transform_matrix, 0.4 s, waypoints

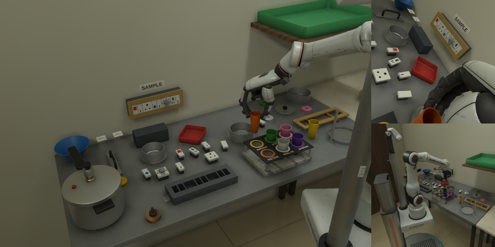R 468 309 175, 1 2 -100, 47 88 2, 35, tips 21 38 176, 34 95 178, 9 93 179, -14 60 80, -31 59 72. Base. Camera -692 509 842, 85 6 -52, 4 -100 -6
matrix: -0.882 0.471 0.009 0.468 0.471 0.882 0.016 0.309 0.000 0.019 -1.000 0.175; gripper: 0.035; thumb: 0.021 0.038 0.176; index: 0.034 0.095 0.178; middle: 0.009 0.093 0.179; ring: -0.014 0.060 0.080; little: -0.031 0.059 0.072
base: 0.000 0.000 0.000

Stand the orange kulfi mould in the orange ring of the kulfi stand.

matrix: -0.917 0.398 -0.009 0.373 0.398 0.917 0.004 0.283 0.010 0.000 -1.000 0.184; gripper: 0.020; thumb: 0.021 0.045 0.175; index: 0.033 0.092 0.178; middle: 0.009 0.089 0.177; ring: -0.014 0.061 0.079; little: -0.030 0.059 0.072
